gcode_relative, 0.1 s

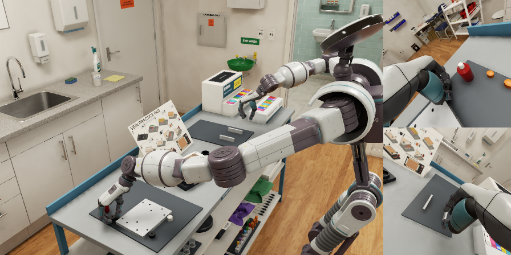R 599 -280 164, 0 1 -100, 100 -5 0, 24, tips 21 35 153, 30 80 155, 6 80 154. L 806 694 30, 0 0 -100, -41 -91 0, 18, tips 22 -40 153, 33 -78 154, 8 -78 155. Base. Camera -115 1495 1023, 48 -76 -44, -85 -52 -3

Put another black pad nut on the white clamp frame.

T1 G91 G1 X0.0 Y0.0 Z0.0 A0.0 B0.0 C0.0 S24.9
T2 G91 G1 X-0.1 Y0.0 Z1.0 A0.0 B0.0 C0.0 S2.8
T2 M100 (thumb) -0.5 2.0 1.1
T2 M100 (index) 0.4 -0.7 0.9
T2 M100 (middle) 0.6 -0.9 0.4
